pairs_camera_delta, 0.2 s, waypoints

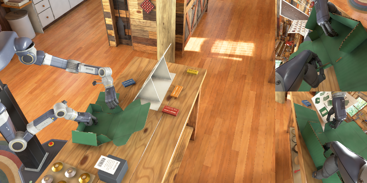R -316 214 1545, 12 74 66, 93 -32 19, 77, tips 15 0 125, 23 94 125, 6 92 125, -10 40 66, -22 39 59. L -145 101 1580, 45 71 55, 16 -66 73, 0, tips 17 -35 106, 20 -52 108, 6 -44 74, -10 -40 66, -22 -39 60. Base. Camera 1169, -9 -75 -66

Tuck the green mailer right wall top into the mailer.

R: position x=-1 y=+14 z=+11 rotation rx=-0.5 ry=-1.8 rz=+2.3 grip=+2 thumb thumb_x=+1 thumb_y=+2 thumb_z=+0 index index_x=+0 index_y=+0 index_z=+0 middle middle_x=+0 middle_y=+9 middle_z=+2 ring ring_x=+0 ring_y=+1 ring_z=+1 little little_x=+1 little_y=+0 little_z=+1 | L: position x=+2 y=+1 z=+1 rotation rx=+0.0 ry=-0.1 rz=+0.1 grip=+1 thumb thumb_x=+2 thumb_y=-14 thumb_z=-9 index index_x=+3 index_y=+14 index_z=-10 middle middle_x=+0 middle_y=+0 middle_z=-3 ring ring_x=+0 ring_y=+0 ring_z=-3 little little_x=+1 little_y=+0 little_z=-3 | base forward=+0 left=+0 turn_left=+0.0
